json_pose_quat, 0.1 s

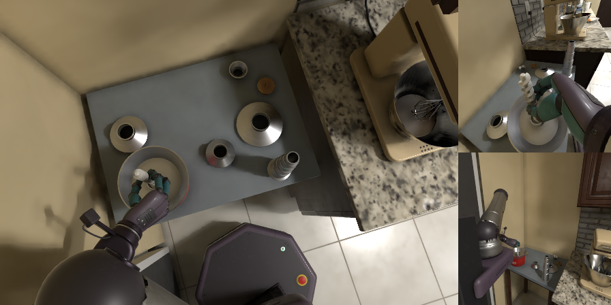R 513 66 994, 70 -12 -70, -15 -99 2, 17, tips 16 30 124, 25 61 125, 6 61 125, -10 43 56, -22 42 51. Base. Camera 345 -60 1803, 15 -9 -98, -52 -85 0
{"arm": {"position": [0.513, 0.066, 0.994], "rotation": [0.039, 0.921, -0.064, 0.382], "gripper": 0.017, "thumb": [0.016, 0.030, 0.124], "index": [0.025, 0.061, 0.125], "middle": [0.006, 0.061, 0.125], "ring": [-0.010, 0.043, 0.056], "little": [-0.022, 0.042, 0.051]}, "base": [0.000, 0.000, 0.000]}

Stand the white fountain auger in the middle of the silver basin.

{"arm": {"position": [0.513, 0.065, 0.993], "rotation": [0.039, 0.921, -0.064, 0.381], "gripper": 0.003, "thumb": [0.015, 0.031, 0.124], "index": [0.024, 0.060, 0.125], "middle": [0.006, 0.060, 0.125], "little": [-0.021, 0.041, 0.051]}}
